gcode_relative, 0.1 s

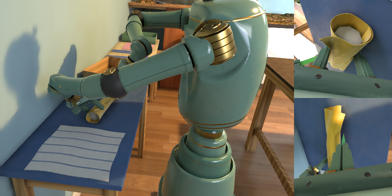R 416 -33 115, 40 -11 -91, -91 -14 -39, 1. L 510 62 36, -49 -50 -71, 84 -5 -54, 50. Base. Camera 212 940 555, 8 -89 -44, -99 -12 6

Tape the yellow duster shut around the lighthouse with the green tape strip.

T1 G91 G1 X3.3 Y11.9 Z-6.8 A2.4 B-0.9 C-2.3 S0.4
T2 G91 G1 X0.0 Y0.0 Z0.0 A0.0 B0.0 C0.0 S40.6
